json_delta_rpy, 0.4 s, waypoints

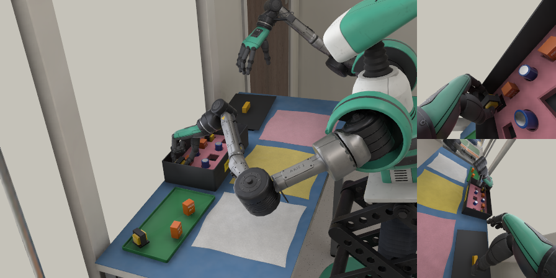R 518 -296 222, 0 0 -100, 41 91 0, 96, tips 15 -12 123, 21 106 124, 4 106 125, -13 107 122, -28 104 102. L 631 149 66, 17 38 -91, -98 2 -18, 15, tips 16 -26 124, 16 -67 125, 6 -45 62, -10 -43 56, -22 -41 51. Base. Camera -8 1250 849, 38 -78 -49, -92 -39 -8

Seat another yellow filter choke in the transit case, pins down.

{"right": {"position": {"x": 0.4, "y": 0.3, "z": 0.0}}, "left": {"position": {"x": 1.8, "y": 0.8, "z": -10.0}, "rotation": {"roll": 0.1, "pitch": 0.4, "yaw": -0.4}, "grip": 0.00, "thumb": {"thumb_x": 0.3, "thumb_y": -13.1, "thumb_z": -2.8}, "index": {"index_x": 1.5, "index_y": 12.5, "index_z": -3.4}, "middle": {"middle_x": 0.0, "middle_y": 1.2, "middle_z": 0.8}, "ring": {"ring_x": -0.1, "ring_y": -0.2, "ring_z": -0.1}, "little": {"little_x": 0.7, "little_y": 0.9, "little_z": 0.7}}, "base": {"forward": 0.2, "left": 0.2, "turn_left": 0.0}}
